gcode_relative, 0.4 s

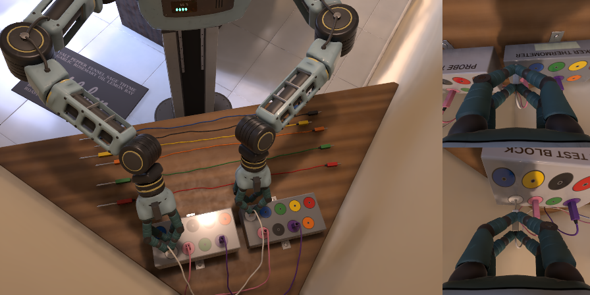R 688 -185 140, 70 7 -71, -10 100 0, 0, tips 19 -3 131, 19 6 132, -19 6 131, -19 -9 131. L 633 37 90, 47 -4 -88, 9 100 0, 0, tips 19 3 130, 19 -6 131, -19 -8 130, -19 7 130. Base. Camera 819 -126 906, -40 13 -91, 22 98 5

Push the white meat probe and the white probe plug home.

T1 G91 G1 X1.5 Y0.4 Z-22.1
T2 G91 G1 X0.7 Y-0.1 Z-12.1
